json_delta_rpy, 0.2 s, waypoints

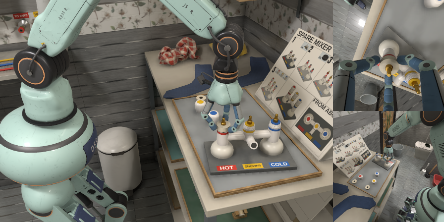R 494 -98 130, 0 0 -100, 98 19 0, 39, tips 0 -28 146, 24 14 146, -24 14 145. Base. Camera 366 -806 645, -4 84 -54, 100 1 -6

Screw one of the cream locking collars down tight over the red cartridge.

{"arm": {"position": {"x": -0.1, "y": 0.2, "z": -0.1}, "rotation": {"roll": 0.4, "pitch": -0.2, "yaw": 5.5}, "grip": 0.27, "thumb": {"thumb_x": 0.0, "thumb_y": 3.0, "thumb_z": 1.0}, "index": {"index_x": 2.0, "index_y": 1.0, "index_z": 1.0}, "middle": {"middle_x": 2.0, "middle_y": -1.0, "middle_z": 1.0}}}
